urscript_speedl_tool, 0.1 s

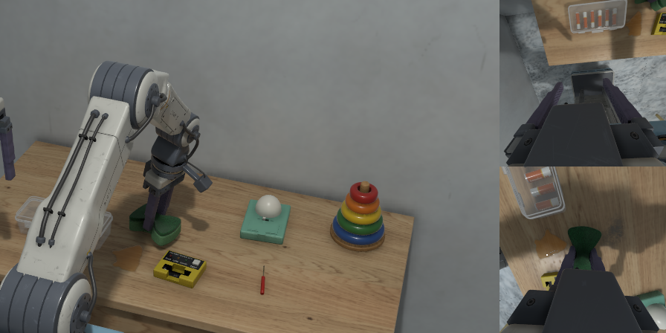R -136 1031 1331, -19 98 9, 56 4 83, 27. L -415 834 1205, 0 100 0, 96 0 -26, 80. Camera 1075, 3 56 83, 100 -5 0

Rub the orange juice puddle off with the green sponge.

speedl(in_tool([0.001, -0.006, -0.001, 0.00, 0.00, 0.00]), a=5) # right
rq_move(181) # right
speedl(in_tool([0.000, 0.000, 0.000, 0.00, 0.00, 0.00]), a=5) # left
rq_move(0) # left
